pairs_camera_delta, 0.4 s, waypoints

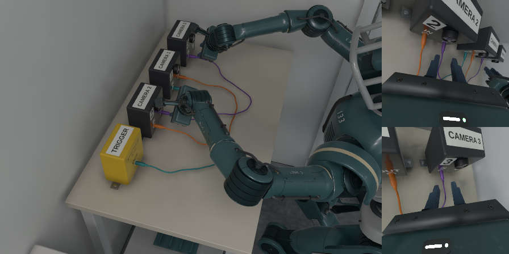R 41 -280 1480, -31 5 95, 24 -96 13, 28. L -49 -56 1275, -32 5 94, 25 -96 14, 28. Base. Camera 996, 1 -68 -74

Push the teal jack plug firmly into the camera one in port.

R: position x=+42 y=-28 z=-67 rotation rx=-0.5 ry=+0.1 rz=+0.0 | L: position x=+42 y=-27 z=-67 rotation rx=-0.1 ry=+0.2 rz=+0.0 | base forward=+0 left=+0 turn_left=+0.0
